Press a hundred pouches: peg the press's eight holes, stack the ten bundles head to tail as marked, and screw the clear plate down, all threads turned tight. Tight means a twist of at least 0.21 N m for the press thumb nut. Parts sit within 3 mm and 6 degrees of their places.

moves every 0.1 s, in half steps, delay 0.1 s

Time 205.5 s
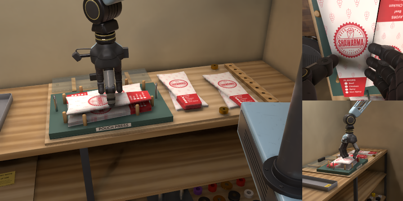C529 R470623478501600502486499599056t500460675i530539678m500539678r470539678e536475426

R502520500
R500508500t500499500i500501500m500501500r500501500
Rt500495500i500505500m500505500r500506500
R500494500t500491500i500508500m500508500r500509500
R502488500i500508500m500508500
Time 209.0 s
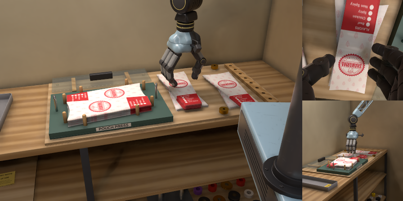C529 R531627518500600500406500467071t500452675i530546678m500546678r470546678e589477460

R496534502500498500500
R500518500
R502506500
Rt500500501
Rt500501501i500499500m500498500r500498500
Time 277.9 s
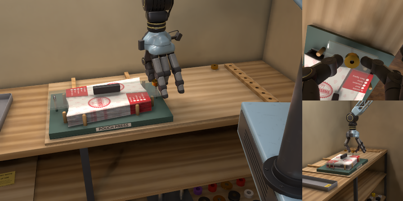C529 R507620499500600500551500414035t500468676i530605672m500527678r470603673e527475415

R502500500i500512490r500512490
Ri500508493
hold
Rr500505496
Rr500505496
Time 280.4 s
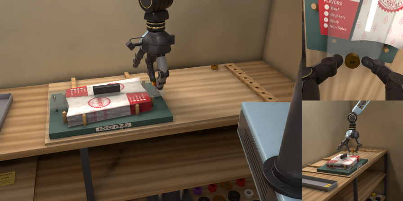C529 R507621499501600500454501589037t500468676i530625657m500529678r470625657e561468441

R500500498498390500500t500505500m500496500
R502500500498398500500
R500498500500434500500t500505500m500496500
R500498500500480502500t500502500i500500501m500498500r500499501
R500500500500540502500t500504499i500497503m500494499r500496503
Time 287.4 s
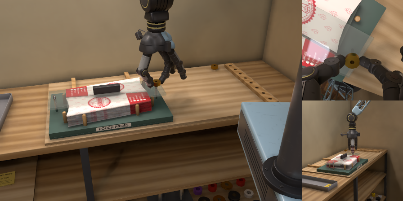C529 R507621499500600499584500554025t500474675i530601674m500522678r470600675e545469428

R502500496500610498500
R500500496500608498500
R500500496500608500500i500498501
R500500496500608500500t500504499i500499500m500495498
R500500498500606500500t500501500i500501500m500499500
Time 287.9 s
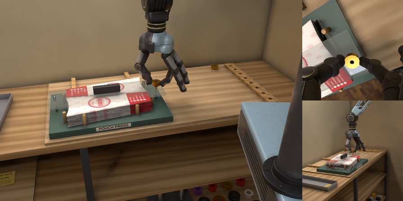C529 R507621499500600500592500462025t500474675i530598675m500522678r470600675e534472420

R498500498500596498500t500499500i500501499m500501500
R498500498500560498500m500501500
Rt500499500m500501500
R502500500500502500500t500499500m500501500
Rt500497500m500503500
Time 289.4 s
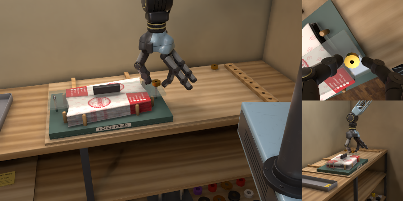C529 R507621499501600500596499472037t500468676i530623659m500529678r470623658e535471421

R502500500500392500500i500505496
R500498502500392500500
R500498500498392500500
R500500500498392500500i500501499
R500500500500392500500
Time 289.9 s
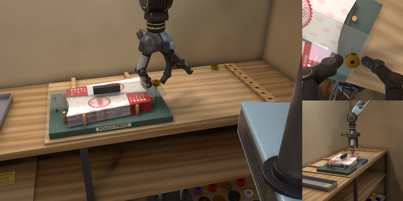C529 R507621499501600500578499562037t500468676i530625657m500529678r470624657e546469429

R500500500500390502500
R502500500500390500500
R502500500500392500500
R498500500500392500500
R498498500498392500500
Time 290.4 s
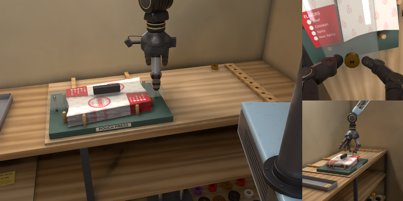C529 R507621499501600500494500600037t500468676i530625657m500529678r470624657e556468437

R500500500498392500500
R500500498498392500500t500502500m500498500
R502500498500390500500t500505500m500495500
R502500500500394502500
R502500500500426502500t500504500m500495500
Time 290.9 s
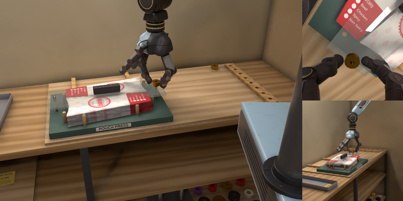C529 R506621499501600500415501553034t500470676i530625657m500528678r470624657e566469444

R500500500t500501500m500498500
R498500500500528500500t500504499i500497503m500493498r500498501
R498500500500576500500t500507498i500493506m500488496r500494505
R500498500500604500500t500508497i500493506m500487495r500493506
R502498500500610500500t500509497i500492506m500488496r500492506
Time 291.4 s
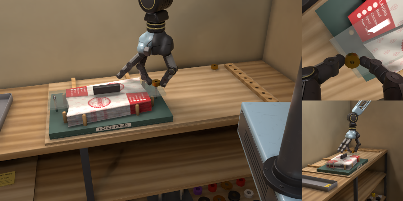C529 R506621499501600500410501544026t500473676i530623659m500523678r470622659e567470446

R502498500500610500500i500492506r500492506
R502498500500610500500i500492506r500492506
R502498500500610500500i500492505r500492505
R502498500500608500500i500492505r500492505
R502498500500608500500i500492505r500492505
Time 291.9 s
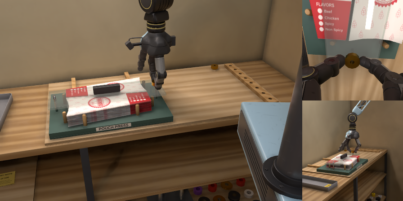C529 R507621499501600500485500599025t500474675i530611668m500522678r470611668e557468438

R502498498500608500500i500492505r500492505
R500498498500610500500i500492504r500492505
R500498498500610498500
R500498498500608498500
R502498498500608500500i500496502r500499500
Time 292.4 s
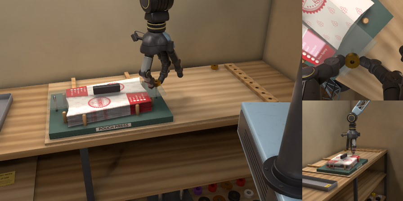C529 R507621499501600500572500570025t500474675i530599675m500522678r470599675e547469430

R502498498500610500500
R500498498500610500500
R500498498500608500500r500499500
R500498498500608500500r500498501
R500498498500608500500t500505499m500493498r500499500
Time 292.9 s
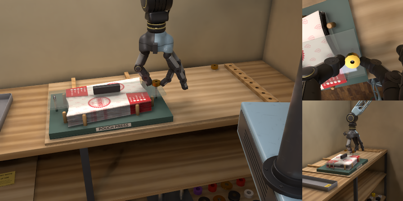C529 R507621499500600499598500482025t500474675i530595676m500522678r470598675e536471422

R500498498500606498500t500501500m500499500r500501500
R500498498500598498500t500499500m500501500
R500500500500564500500
R500500500500526500500t500499500m500501500
R502500500500504500500m500501500
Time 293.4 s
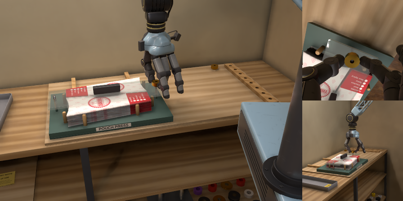C529 R507621499500600499553499415029t500472676i530595677m500524678r470598675e527475415

Rt500497499m500503499
Rt500497499
hold
Rt500499500i500514493m500502500r500512493
R502500500500478500500i500520488m500502501r500515491
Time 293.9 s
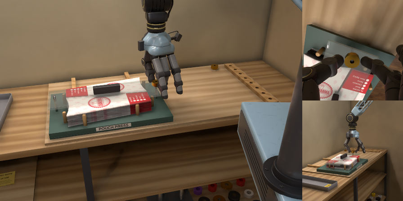C529 R507621499500600499551499414034t500469675i530595677m500527677r470598675e527475415

R502498500500438500500t500500501i500521486r500516490
R504498502500404500500i500517488r500514490
R502496502502392500500i500512491r500512490
R502498500500390500500i500507494r500509492
R500498500500390500500i500503497r500506495
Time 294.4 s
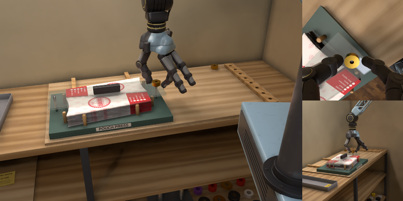C529 R507621499501600500589499454037t500469676i530621660m500529678r470618662e533472419

R502500502500390500500i500502498
R500500502500392502500i500505496
R500500500500392502500
R500498500500392500500i500503497
R502500500500390500500
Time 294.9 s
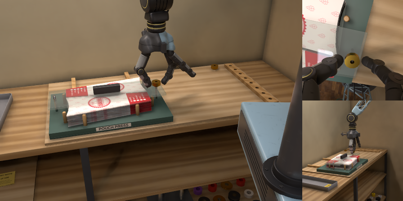C529 R507621499500600500589500546037t500469676i530624658m500529678r470625657e544469427

R500500500500392500500
R500500502498392500500
R500498500498392500500
R500500500500390500500
R500500498500392502500
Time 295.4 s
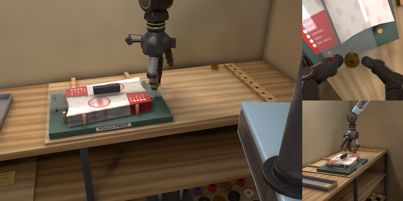C529 R507621500501600500513500599037t500469676i530625657m500529678r470624657e554468435

R500500498500392502500
R500500500498392500500
R500500500500390500500t500502500m500498500
R500500500500392500500t500505500m500495500
R502500498500394500500
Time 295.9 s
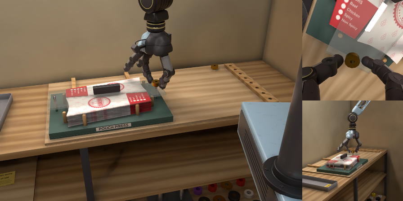C529 R507621499501600500427501568036t500469676i530625657m500529678r470624657e564469443

R502500500498426500500t500505500m500495500
Rt500503499i500499501m500496498
R500498500500528500500t500505498i500493506m500491497r500496503
R498500498500576500500t500507497m500487495r500492507
R500498500500604500500i500493506r500492507
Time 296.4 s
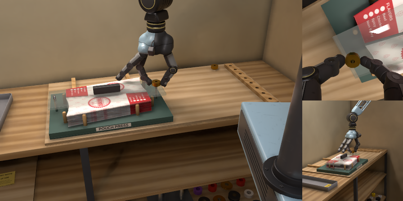C529 R507621499501600499404501529028t500474676i530623658m500525678r470624658e569470447

R500498500500610500500t500508498i500492506m500487496r500492506
R500498500500610500500i500492506r500492506
R500498500500610500500i500492506r500492505
R502498500500610500500i500492505r500492505
R502498500502610500500i500492505r500492505
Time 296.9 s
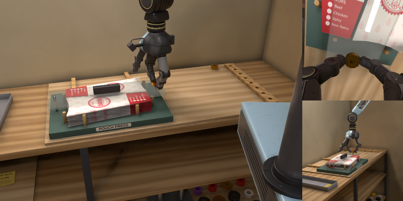C529 R507621499500600499466501594026t500474676i530612667m500523677r470612668e559469440

R502498500502610498500i500493504r500492505
R502498500500608498500i500493504r500493504
R500498500500608500500
R502498500500608500500i500495502
R502498500500610500500i500496502m500489496r500497501
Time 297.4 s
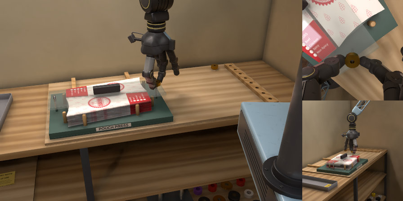C529 R507621499500600499557500582026t500474676i530601674m500523677r470601674e549468432

R500500500500610500500
R502498498500610498500t500509497i500496502r500497501
R502498498500608498500i500497501r500497501
R500500500500608498500
R502498500500608500500
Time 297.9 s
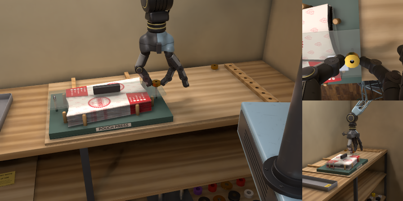C529 R507621499500600499600500501026t500474676i530596676m500523677r470597676e539471424

R502498500500608500500t500505498m500494498
R502498500500606498500t500501500m500499500r500501500
R500498498500598498500t500499500m500501500
R500500498500564498500
R502500500500528500500t500499500m500501500
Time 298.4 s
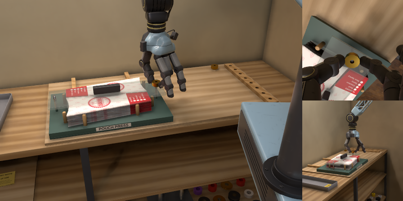C529 R507621499501600499561499421028t500473676i530595676m500524678r470596676e528475416

Rt500499500m500501500
Rt500497500m500503500
Rt500497500
hold
Ri500513494r500512493
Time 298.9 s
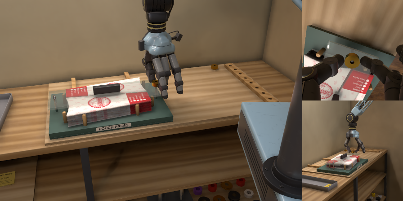C529 R507621499500600499551499414033t500470676i530595676m500527678r470596676e527475415

R500500498502476500500i500517491m500501500r500517490
R498498498502436500500i500517490m500501500r500520487
R500498500500404500500i500513491r500516489
R500498502500394500500i500513490m500501500r500512491
R502500500500394500500i500511491r500508493
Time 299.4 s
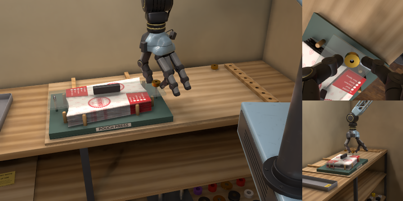C529 R507621499501600500579500438036t500469676i530613666m500528678r470616664e531473417

R500498500500394500500r500505496
R502498500500392500500i500504496
R500500502500392500500
R500500500500392502500
R500498500500392502500
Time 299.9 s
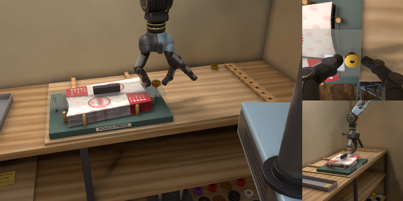C529 R507621499501600500596499527037t500469676i530624657m500529678r470625657e541470425

R502498500500392500500
R500500500500392500500
R498500500500390500500
R500500502498390500500
R500498502498392500500
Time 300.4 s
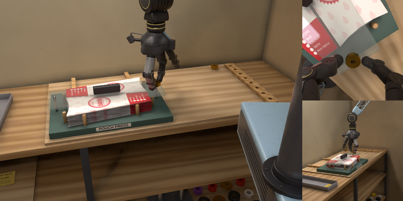C529 R507621499501600500534500594037t500469676i530624657m500529678r470624657e552468433

R500500500500392500500
R502500498500392502500
R502500498500392502500
R500500500498392500500t500502500m500498500
R500500500498390500500t500506500m500495500
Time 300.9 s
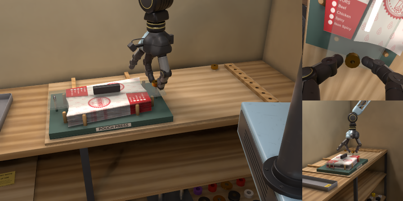C529 R507621499500600500443500582037t500469676i530624657m500529678r470624657e562469441

R500500498500392500500
R502500500500422500500t500505500m500495500
R500498500500464500500t500502499i500499501m500497499
R498500502500522500500t500505498i500497503m500492497r500497503
R500500500500572500500t500508497i500494505m500488496r500493506
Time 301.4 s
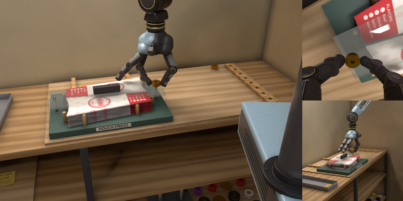C529 R507621499501600499402501522029t500473676i530624657m500525678r470624657e570470448

R500500500500602500500t500508497i500492506m500490497r500493506
R500498500500610500500i500492506m500489496r500492506
R500498500500610500500i500492506r500492506
R502498500500610500500i500492505r500492506
R502498500500610500500i500492505m500490497r500492505
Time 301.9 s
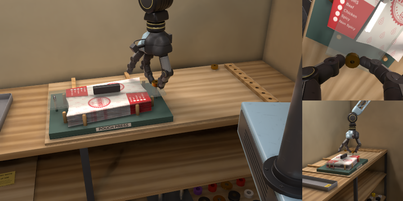C529 R507621499501600499447501585027t500473676i530615664m500523677r470615665e562469441

R502498500500608500500i500492505r500492505
R502498498500608500500i500493504r500493504
R502498498500608498500i500493504r500493504
R502498498500610498500i500493504r500493504
R500500498500610498500
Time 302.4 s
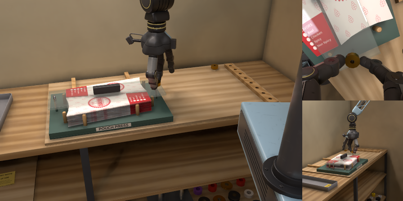C529 R507621499500600499538501592027t500473675i530603671m500523677r470604672e552468433

R502500498500610500500t500509497i500494503m500488496r500496502
R502498498500608500500i500495503
R502498498500608500500
R500498498500608498500t500509498r500498501
R500498498500610498500
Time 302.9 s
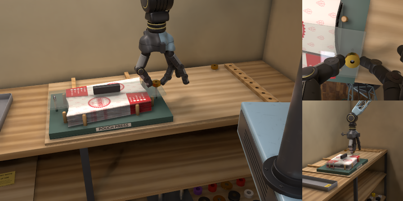C529 R507621499500600500597500522026t500473675i530596676m500523677r470598675e541470425

R500498498502610500500
R500500496502608500500t500505498m500493498
R500498496500606500500t500501500m500499500r500501500
R498500498498600500500t500499500m500501500
R500500498500568500500
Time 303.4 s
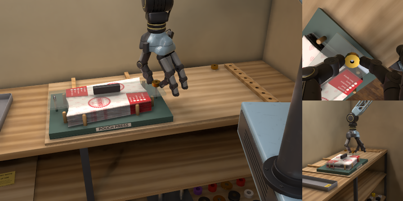C529 R507621499500600500575500434027t500473676i530595676m500523678r470597676e530473417

Rt500499499m500501499
R502500500500504498500m500501500
Rt500498499m500503500
R500500500
R502498500500500500500
